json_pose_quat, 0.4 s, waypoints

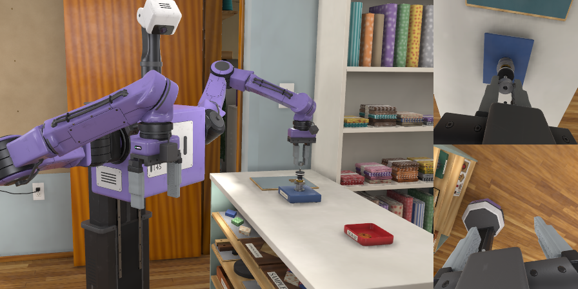R 415 -355 232, 0 0 -100, 0 -100 0, 94. L 276 549 142, 0 0 -100, 71 71 0, 24. Base. Camera 1087 -1041 506, -59 79 -17, 80 61 1
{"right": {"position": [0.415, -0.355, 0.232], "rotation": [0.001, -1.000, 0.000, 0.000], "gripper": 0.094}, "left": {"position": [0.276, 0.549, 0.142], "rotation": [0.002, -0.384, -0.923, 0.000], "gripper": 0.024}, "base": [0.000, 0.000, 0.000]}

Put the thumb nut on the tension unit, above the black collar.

{"left": {"position": [0.276, 0.549, 0.121], "rotation": [0.002, -0.384, -0.923, -0.001], "gripper": 0.016}}
